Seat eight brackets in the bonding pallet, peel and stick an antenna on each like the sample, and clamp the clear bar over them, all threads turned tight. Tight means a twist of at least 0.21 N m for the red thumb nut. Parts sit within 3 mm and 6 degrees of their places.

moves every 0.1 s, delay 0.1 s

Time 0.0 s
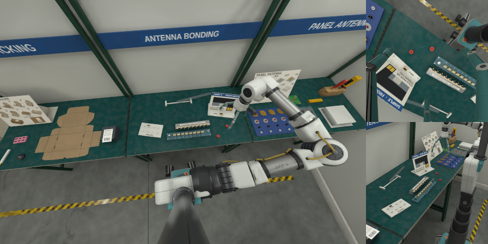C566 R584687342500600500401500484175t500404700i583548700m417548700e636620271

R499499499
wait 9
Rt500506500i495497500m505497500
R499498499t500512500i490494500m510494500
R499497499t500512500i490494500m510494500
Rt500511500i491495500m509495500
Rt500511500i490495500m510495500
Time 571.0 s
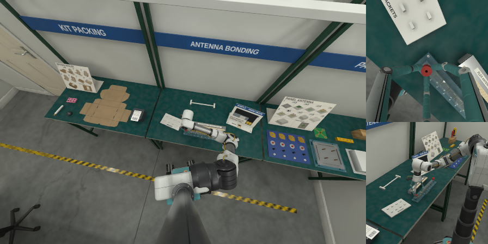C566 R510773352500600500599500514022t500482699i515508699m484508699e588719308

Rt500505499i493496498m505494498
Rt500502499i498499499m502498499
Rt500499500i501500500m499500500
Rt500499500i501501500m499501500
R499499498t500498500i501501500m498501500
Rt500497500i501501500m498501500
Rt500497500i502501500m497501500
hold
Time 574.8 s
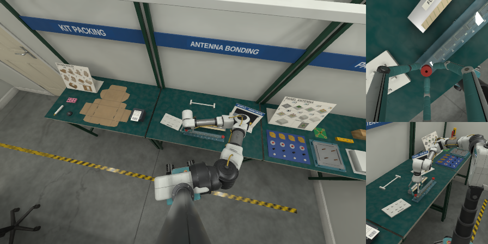C566 R510773352500600500515500401034t500476699i521511699m480512699e596682329

R499499499500429500500t500501500i499500500
R499499499500448500500t500505499i494497499m506497499
R498499500500470500500t500501500i499500500m500500501
Rm499500500
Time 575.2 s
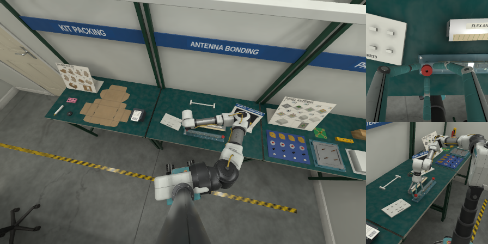C566 R510773352500600500579500438031t500478699i519511699m481511699e595678331

hold
hold
Rt500502500i498499500m502499500
Rt500505500i496498500m504498500
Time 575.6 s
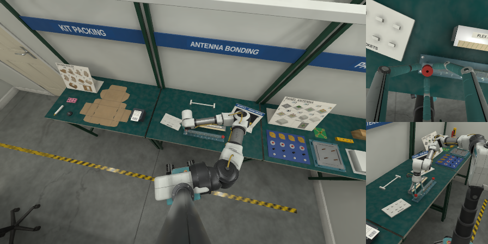C566 R509773352500600500585500447032t500478699i519511699m480511699e595677332

hold
Rt500505500i501500500m504498500
Ri501500500m504498500
Rt500506498i491495497m508496497
Rt500519493i474485490m523486490
Rt500527488i465480483m533480483
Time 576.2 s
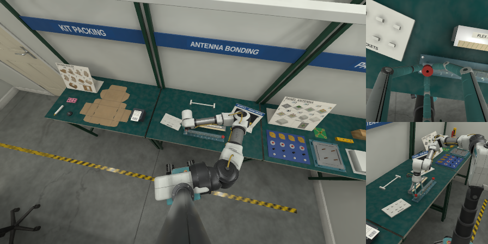C566 R509773352500600500585500447024t500483700i517510699m485509699e595677332

R500498499500503500500t500525490i469481486m530482485
R499498499500522500500t500523491i472481487m529482486
R500498499500544500500
R500498499500563500500m528481486
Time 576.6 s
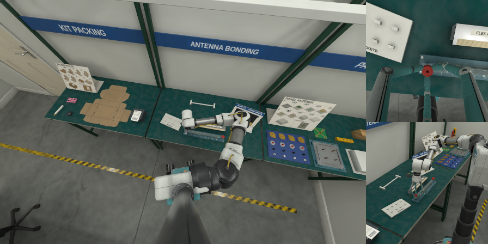C566 R509773352500600499579499439020t500485698i515509699m486509699e595677331

R500498499500571500500
R499498499500575500500e504513493
R499498498500575499500
R499498498500576499500m527480486
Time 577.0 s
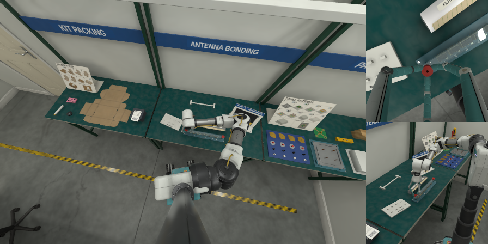C566 R509773352500600499516499401020t500484698i515509699m486509699e596682329

R499498498500576499500
R499498498501576500500
R499498498501576500500t500525490i469482485m528479485
R499498498500576500500t500527489i467481484m530478484
